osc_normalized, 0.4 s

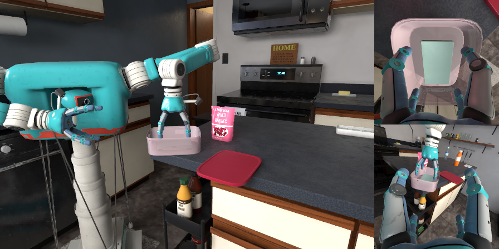R 356 139 117, 8 99 -15, 83 -15 -54, 126, tips 0 -73 123, 73 0 123, 0 73 123, -73 0 123. L 328 399 65, 0 0 -100, 81 59 0, 118, tips 0 66 124, 66 0 124, 0 -66 123, -66 0 123. Camera 1076 301 299, -95 18 -27, 19 98 -2

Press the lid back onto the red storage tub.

[0.000, 0.000, 0.000, 0.000, 0.000, 0.000, -1.00, 0.000, 0.000, 0.000, 0.000, 0.000, 0.000, 0.000, 0.000, 0.000, 0.000, 0.000, 0.000, 0.299, 0.148, 0.254, 0.053, 0.049, 0.052, -1.00, 0.000, 0.151, -0.081, 0.160, 0.000, -0.083, 0.000, -0.164, -0.081, -0.166, 0.000, -0.083]
